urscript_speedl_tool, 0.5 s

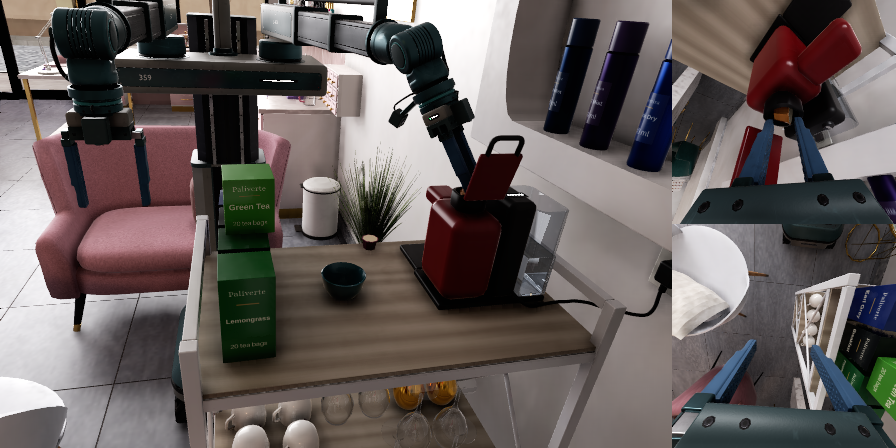R -332 296 653, 0 100 0, 98 0 21, 80. L 243 257 700, 47 84 -28, 52 0 85, 30. Camera 469, 3 44 90, 100 -6 0

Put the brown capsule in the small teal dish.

speedl(in_tool([0.000, 0.000, 0.000, 0.00, 0.00, 0.00]), a=5) # right
rq_move(0) # right
speedl(in_tool([0.002, 0.000, 0.002, 0.00, 0.01, 0.00]), a=5) # left
rq_move(169) # left
